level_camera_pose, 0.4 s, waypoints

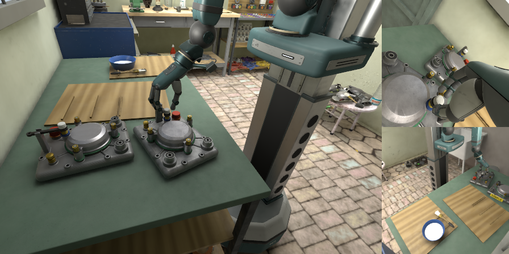R -57 332 553, 0 100 0, -92 0 -40, 24, tips 15 27 124, 24 67 126, 6 66 125. Base. Camera 1251, 3 59 81, 100 -6 0
R486583388500600500408500460024t500500500i500500500m500500500 B500500500

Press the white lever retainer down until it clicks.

R485576390500600500408500462024i500499500
